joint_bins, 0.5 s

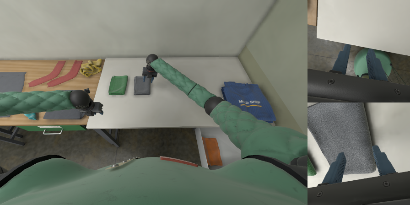R joints 42 13 -55 76 47 -86 46, 820 51 897, 1 18 -98, 0 -98 -18, 52. L joints 72 74 -111 135 46 -65 73, 476 344 992, 17 0 -99, 0 -100 0, 32. Torso joints 930. Base. Head 0 58. Camera 132 5 1674, 52 0 -85, 0 -100 0

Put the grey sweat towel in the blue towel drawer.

124 126 127 116 125 140 123 121 128 128 128 128 128 128 128 75 128 128 128 128 128 128
